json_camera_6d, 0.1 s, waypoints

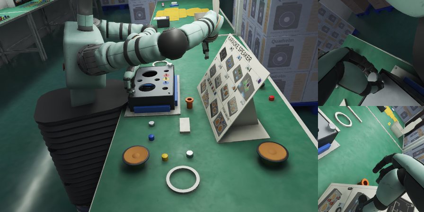R 211 -226 1104, 9 83 55, 6 -56 83, 35, tips 12 7 93, 13 72 94, 5 37 62. L -118 -67 1051, 12 86 50, 31 -51 80, 17, tips 14 -24 104, 17 -53 106, 3 -54 105. Base. Camera 612, -9 -83 -54
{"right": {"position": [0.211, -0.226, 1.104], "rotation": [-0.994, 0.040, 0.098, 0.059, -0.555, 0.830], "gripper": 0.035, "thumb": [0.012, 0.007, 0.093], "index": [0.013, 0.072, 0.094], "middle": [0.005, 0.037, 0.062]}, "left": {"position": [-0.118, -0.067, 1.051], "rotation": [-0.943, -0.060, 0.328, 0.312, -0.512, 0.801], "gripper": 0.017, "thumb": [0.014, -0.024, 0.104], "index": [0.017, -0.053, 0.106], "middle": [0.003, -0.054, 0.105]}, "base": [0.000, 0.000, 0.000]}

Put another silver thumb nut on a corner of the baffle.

{"right": {"position": [0.211, -0.226, 1.105], "rotation": [-0.994, 0.045, 0.101, 0.060, -0.547, 0.835], "gripper": 0.036, "thumb": [0.012, 0.007, 0.093], "index": [0.013, 0.072, 0.094], "middle": [0.005, 0.037, 0.061]}, "left": {"position": [-0.119, -0.061, 1.056], "rotation": [-0.942, -0.057, 0.331, 0.313, -0.510, 0.802], "gripper": 0.002, "thumb": [0.014, -0.037, 0.100], "index": [0.017, -0.043, 0.102], "middle": [0.003, -0.050, 0.103]}, "base": [0.000, 0.000, 0.000]}
